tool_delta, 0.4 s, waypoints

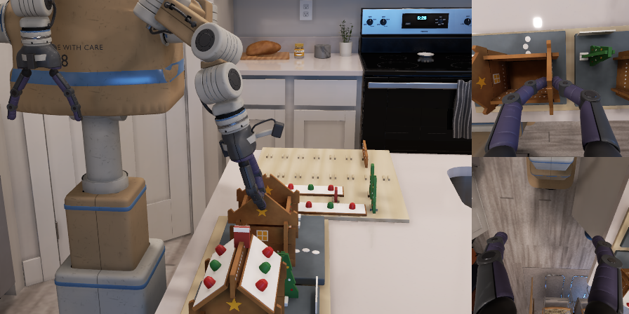R -411 314 1306, 0 100 0, 99 0 -13, 126, tips 0 -74 146, 0 74 147. L 39 442 1112, 31 95 -3, -14 1 -99, 2, tips 0 9 146, 0 -10 146. Base. Camera 604, -1 30 95, 100 2 0

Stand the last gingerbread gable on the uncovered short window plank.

R500500500500500500500 L497500507500500500498t500493497i500512495 B500500500
